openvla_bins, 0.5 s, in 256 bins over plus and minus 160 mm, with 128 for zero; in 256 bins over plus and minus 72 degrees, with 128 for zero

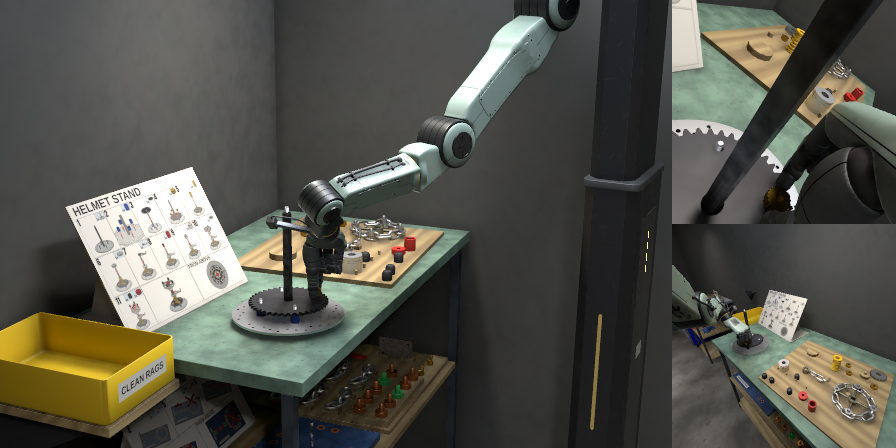R -42 135 2080, -7 94 32, 19 -31 93, 12, tips 20 34 149, 21 77 150, 8 54 76, -13 52 67. Camera 763, 0 -96 -27

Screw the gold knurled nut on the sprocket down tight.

127 128 129 128 75 113 27 128 127 127 128 128 128 128 128 128 128 128 128
